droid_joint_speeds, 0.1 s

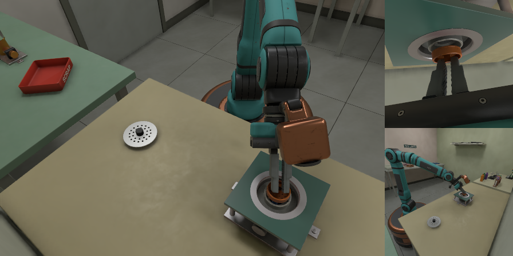R joints -54 -5 115 -1 23 1, 467 555 95, 44 59 -68, -81 59 0, 8. Camera 716 705 559, -30 -60 -74, -85 52 -7

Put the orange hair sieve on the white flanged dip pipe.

[0.00, 0.02, 0.06, -0.01, -0.08, 0.01, 1.00]
